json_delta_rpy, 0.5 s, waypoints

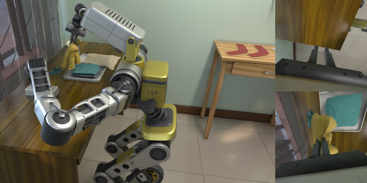R 457 -310 981, 34 2 -94, -93 -17 -34, 6. L 342 267 898, -1 0 -100, -100 -1 1, 20. Base. Camera -110 984 1484, 10 -85 -51, -99 -15 5

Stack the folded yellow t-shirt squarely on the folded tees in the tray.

{"right": {"position": {"x": 16.0, "y": -67.8, "z": -5.0}, "rotation": {"roll": 2.0, "pitch": -2.1, "yaw": -8.8}, "grip": 0.04}, "base": {"forward": -0.2, "left": 0.0, "turn_left": 0.0}}
